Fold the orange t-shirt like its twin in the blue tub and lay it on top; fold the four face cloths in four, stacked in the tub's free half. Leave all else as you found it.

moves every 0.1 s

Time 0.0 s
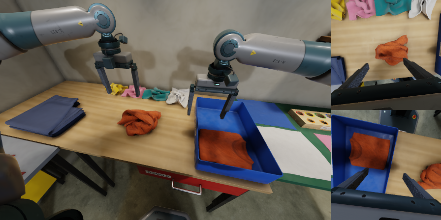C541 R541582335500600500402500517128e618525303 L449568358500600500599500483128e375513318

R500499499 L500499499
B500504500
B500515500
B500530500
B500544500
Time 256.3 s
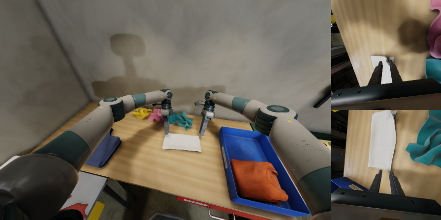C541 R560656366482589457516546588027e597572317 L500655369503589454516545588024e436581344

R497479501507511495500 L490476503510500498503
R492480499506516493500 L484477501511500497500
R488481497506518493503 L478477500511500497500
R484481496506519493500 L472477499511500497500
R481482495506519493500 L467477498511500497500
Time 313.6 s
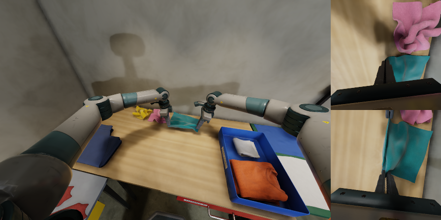C541 R556655379483598502526502597007e614565309 L504656388517598497518500598003e422578343

R500506499504497497500 L499500497
R501511498505496496500 L499501495
R501514499505495496500 L499502494
R502515501503496496500 L499503494
R501515503502496496500 L499503494
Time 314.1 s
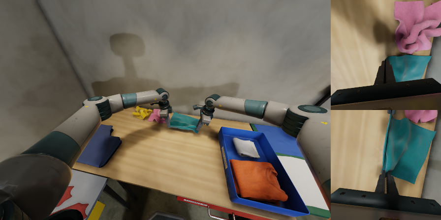C541 R556659379487599507521496598006e614566309 L504656387517598497518500598003e421579343

R501514505500497495500 L499503495
R501511506500497495510 L499502496
R501506504499498496500
R500502501499499498524
R500498499 L500499498
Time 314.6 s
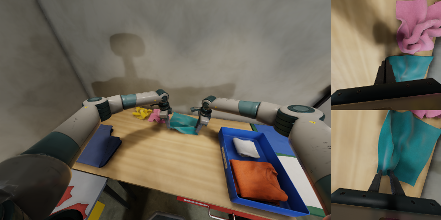C541 R557663381492600505517496598032e610568311 L504658385517598497518500598003e420579343

R500494497499500500500
R499488492498500500500e500492501
R498482487
R497478483497500500500
R497477483497500501503
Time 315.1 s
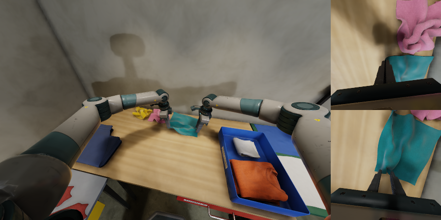C541 R556659378492600503517498598032e611564311 L504657385517598497518500598003e420579343

R498483487
hold
R500496496499500500500
hold
hold
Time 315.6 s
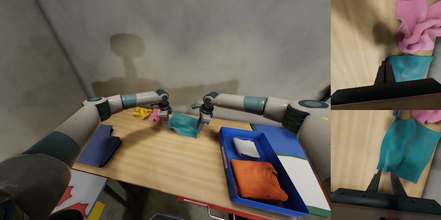C541 R556655375491600501517500599035e613562310 L504657385517598497518500598003e420579343

hold
hold
hold
R497502493501499499497 L499499497500500498500
R494506487502497498500 L498500495500500496500
R491512480503496497500 L497500492499500495500
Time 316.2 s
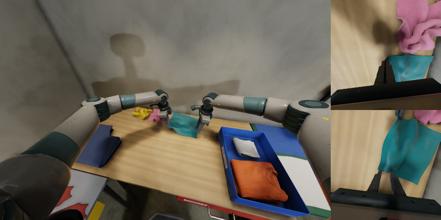C541 R555656373492600502515499599032e613562310 L504657385519598497518500598003e419579343

R490516479503496496500 L496500491499500494500
R491521482502496497500 L497500491499500495500
R494524488502497497500 L498500493499500495500
R497524493 L499500495499500496500
R499522495502498498500 L499499496499500497500
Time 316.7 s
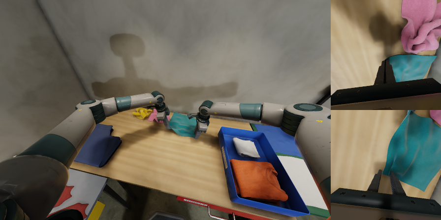C541 R552665367496600505511496599032e613565310 L503658382526596495518500598003e413582341

R499515497
L500499497500500499500
hold
hold
R500503498499500500500
R500503498
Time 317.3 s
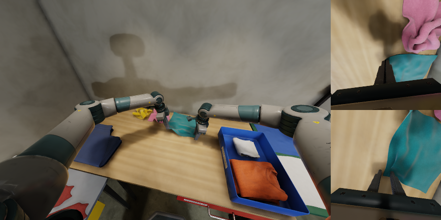C541 R552667368497600506510494599032e612567310 L503658382527596495518500598003e412582341

hold
hold
L499499500
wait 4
R500503500499500500490
R500503501499500500481
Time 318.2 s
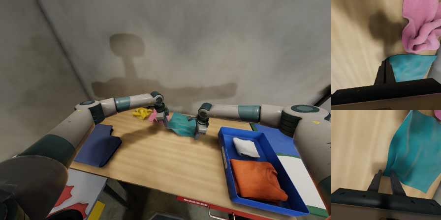C541 R552667368497600506510494599024e612567310 L503658382527596495518500598003e412582341

R500503501
R501504501499500500492
R501504502500500500492
R502504501
R502503501
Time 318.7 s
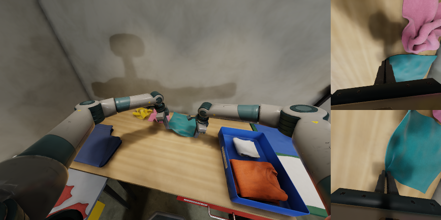C541 R552666369497600506510494599008e612567311 L503658382527596495518500598003e412582341

hold
hold
R501502499
hold
hold
R501496498500501502500 L499497496501500501500
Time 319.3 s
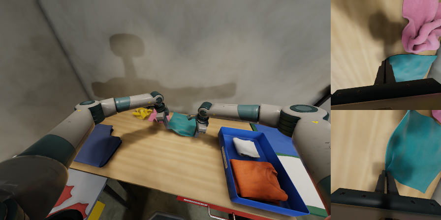C541 R552666369497600506510494599007e612567311 L503658382527596495518500598003e412582341

R502490497500502504500 L498494493502500501500
R502481495500503507500 L497490489503500502500
R502474493501503508495 L496486485504500502500
R500469491502502507500e519486489 L495483482504500502500
R498469488503502506500 L495481479504500502500
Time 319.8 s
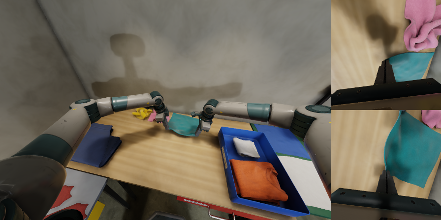C541 R553658367489599507514494599003e618564307 L501654377525597500518496598003e408580340

R496470485503502505500 L494479478504500502500
R496471482503502505500 L493478476504500502500
R496472479503502505500 L492478474504500502500
R495474476503501505500 L491478472504500501500
R493476475503501504500 L490479471503500501500e484487497
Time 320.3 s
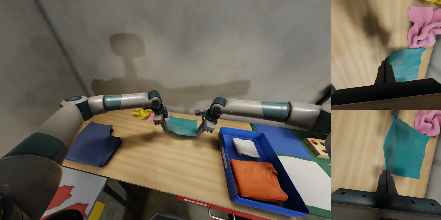C541 R551647360482598513517490598003e626558301 L498645368523597506518490598003e402575339

R491479474 L489481471502500500500
R489482472502500501500 L487482470502500500500
R487483471502500500500 L485484470
R485486470e501491499 L484486469502500500500
R484489469502500499500 L484490469
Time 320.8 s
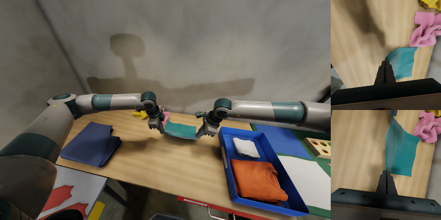C541 R546641349481597516517487598003e630555297 L493639356523597509517487598003e394571337

R485494469 L485494469
R486497468 L486497469
R487498469 L487499469500500500500
R489499470 L489499470
R491499470 L491500470
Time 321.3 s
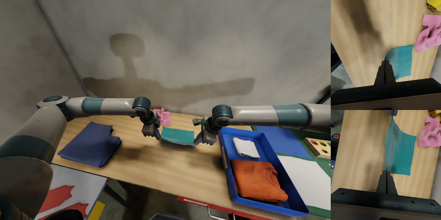C541 R541640337482597517517486598003e631554297 L488638345523597510517486597003e388572334

R492500471 L493500471
R494501475e502502499 L494501475
R496502480e500501500 L496501480
R498501487 L497501487
hold
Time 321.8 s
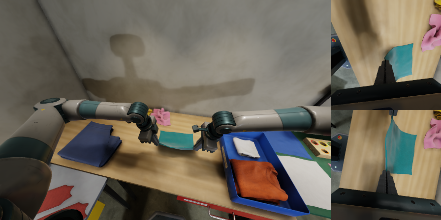C541 R539640329482597517517486598003e631554297 L486638337523597510517486598003e386573332

hold
L500500498
hold
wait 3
R501499501497500500500 L500499502497500501500
R501498505493500500500 L501498505494500502500
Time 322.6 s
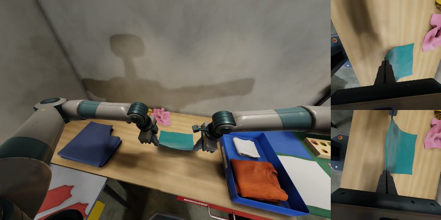C541 R539640329482597515517488598003e631554297 L485638337522597508517488598003e386573332

R502497512490500500500 L502497512491500503500e509491507
R502495519489500501500 L503497518490500503500
R503494525489500501500 L503496525490500503500
R504493529489500501500 L503496528490500503500
R504494530489500500500 L504496530490500503500
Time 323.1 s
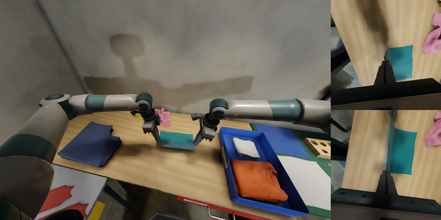C541 R541639338481598500517503599003e628553300 L487638345518598494518502598003e390570335

R504495530489500500500 L504497530490500503500
R503498530490500500500 L504500530490500503500
R504501530490500500500 L504502529490500504500
R504505530490500499500 L504506529491500504500
R504508530490500499500 L504509529491500504500
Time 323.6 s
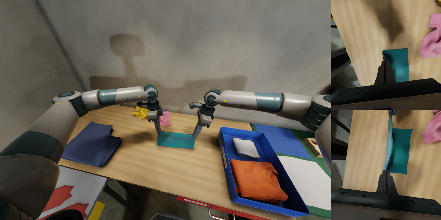C541 R542639350481597485517518597003e620554306 L488639357513597480517517597003e399570339

R504511529490500499500 L504512529491500504500
R504512527490500500500 L504514527491500504500
R504514525490500500500 L503515526491500504500
R504515523490499500500 L503516524491501504500
R503517521490499499500 L503517522491501504500
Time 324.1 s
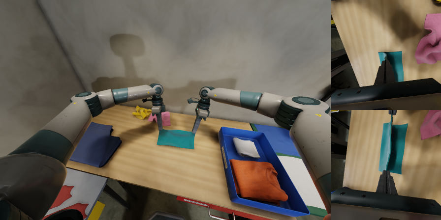C541 R544645361481594471516532593003e608560313 L490645368508594467517531593003e412573343

R503519520490499499500 L503519520491501504500
R503521517490499499500 L503521518491501504500
R503523516490499499500 L503522516491501504500
R503526514491500500500 L503525514491501503500
R502529513492500500500 L503528513492500502500
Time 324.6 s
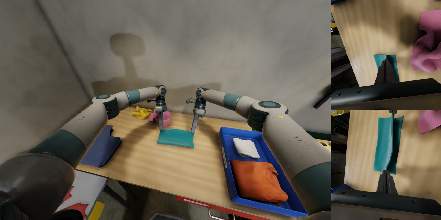C541 R545654368481589458515545588003e591569320 L491654375503589454516545588003e430577344

R502527510493500501500 L502526510493500502500
R501521506494500501500 L501522507494500502500
R501515503495500500500 L500516504495500502500
R500509500 L500512502496500501500
R499505497498499499500e442516501
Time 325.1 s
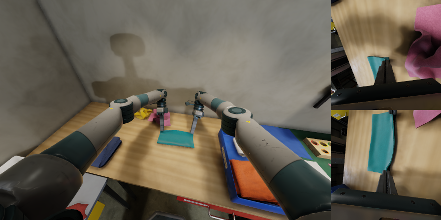C541 R546662372480585451515552584003e568579323 L492662379502585447515552584003e447582343

Re461510500 L499503498
hold
R500498494500500500500
hold
hold
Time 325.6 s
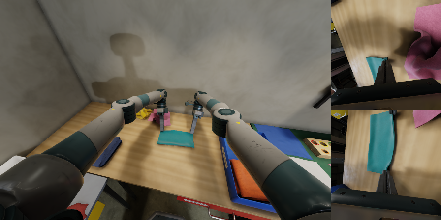C541 R546662372480584450514553584003e559581323 L492662379502585447515553584003e449582343

hold
hold
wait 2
L500498496
hold
hold
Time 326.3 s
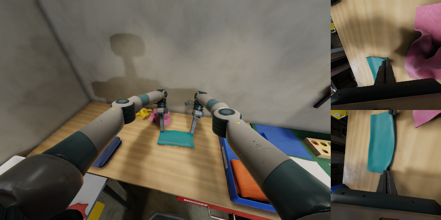C541 R546662372480584450514553584003e559581323 L492662379501585447515553584003e449582343

L499498496
hold
hold
hold
R500499491e523497500 L499500494
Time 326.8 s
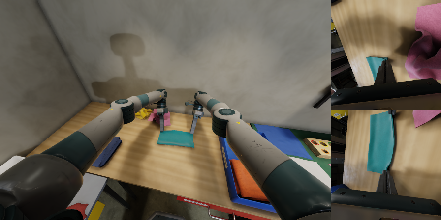C541 R546662372480584450514553584003e559581323 L492662378502585447515553584003e448582343

R499500486500500500510e544494498 L499501491500500500510
R499499485500500500506 L499500491500500500506
R500498488501500500513 L500499494501500500509
hold
R500497498502500500511 L499497500502500500505
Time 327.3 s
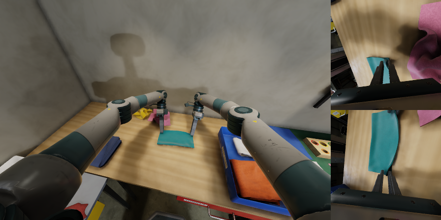C541 R545662369481585451514552584022e574578322 L491663377501585447515552584022e444583343

R500496502504500500500 L500496504504500499500
R502494507507500499500 L502494509506500499500
R503491511510501499500 L503492514510500498500
R503489514512501498500 L503490516512500498500
R504487515513500498500 L502487517513500498500
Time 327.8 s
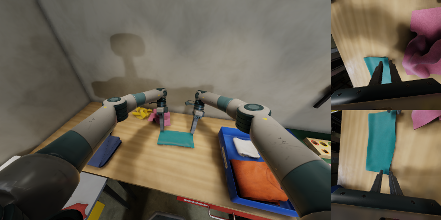C541 R546660373483590460516542589022e581574322 L492661381503590457516542589022e440580344

R503485514514500498500 L501484516514500497500
R502478510515500498500 L497478513515500497500
R500471505516500498503 L494472509516500497503
R498468502517500498500 L492469506517500497500
R498470500516500498500 L492469505516500497500
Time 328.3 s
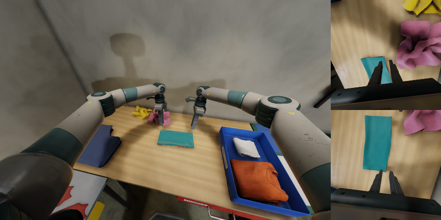C541 R546651377486597480517522596025e595563319 L491651386506597477517522596025e426574345

R498479499512500499500 L494479503511500497500
R499488499 L497488502506500498500
L499496500
hold
hold
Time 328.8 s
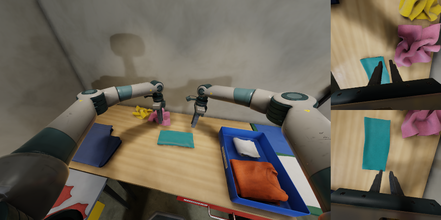C541 R546647377487598488517514598025e601558317 L490648388508598485518514597025e418570344

hold
hold
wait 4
L500499499
L500499500
hold
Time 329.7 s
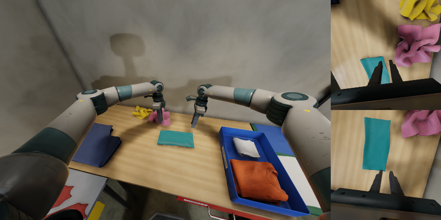C541 R546647377487598488517514598025e602558317 L490647388508598484518514597025e418570344

hold
hold
hold
R498498498501507499503 L498498500502500500500
R496498497501513497505 L495496500503500499500
R491497496502518496500 L489494502504500499500
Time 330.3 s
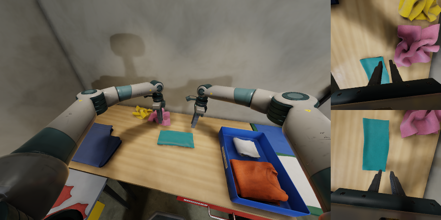C541 R546647377487599489522513597030e602558316 L489647388508599486518513598025e417570344

R486496495502520496500 L483491503504500498503e482493497
R481494493502521497500 L477488505504500498500
R478493492502521497505 L472486506504500498500
R475493490502521496500 L469485507504499498500
R473493489502521496503 L468485507504500498503
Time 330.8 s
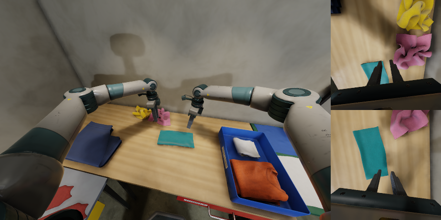C541 R539645375490599495549509587035e600554317 L481643390511599491518507598028e407567342

R472494489502521496500 L467485507504500498500
R471494490502520497500 L468486507504500499500
R471495490502520497500 L470488507504500499500
R472496491502520496504 L473490507503500499500
R472498492501521497500e473491509 L475492506502500499500
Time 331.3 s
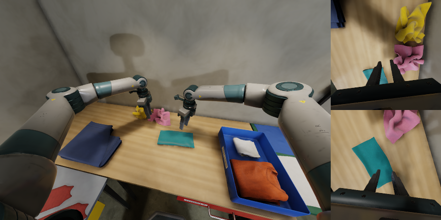C541 R527643372495600500572504570042e594550320 L468638394513599497518501598031e396564339

R472499493501521497500e472494509 L477493506501500499500
R469501494500522498500 L477495506
R467502493500522498500 L477495506500500499503
R465503494500522498500 L477496507
R463504494500521498504 L478496507500500499500
